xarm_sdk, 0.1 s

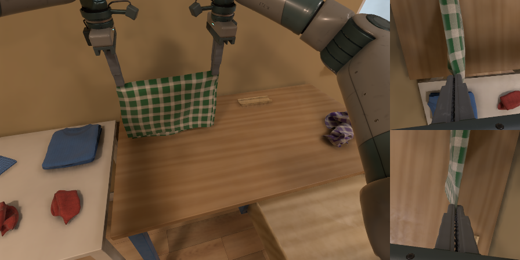R 723 -244 1116, 13 0 -99, 99 1 13, 3. L 720 79 1116, 13 0 -99, -99 0 -13, 2. Base. Head -14 41. Camera 139 -22 1384, 72 -19 -66, -25 -97 0
right.set_servo_cartesian([723.1, -244.0, 1115.6, 172.3, -0.2, 90.4])
right.set_gripper_position(18)
left.set_servo_cartesian([720.0, 78.7, 1115.8, -172.4, -0.2, -90.0])
left.set_gripper_position(13)
base.move(0.0, 0.0, 0.0)
head.move(-14.4, 41.3)

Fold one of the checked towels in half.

right.set_servo_cartesian([752.1, -255.3, 1130.7, 170.9, 0.0, 90.2])
right.set_gripper_position(30)
left.set_servo_cartesian([749.3, 68.5, 1131.3, -170.6, 0.2, -90.0])
left.set_gripper_position(0)
base.move(-0.1, 0.2, 0.0)
head.move(-14.5, 41.3)
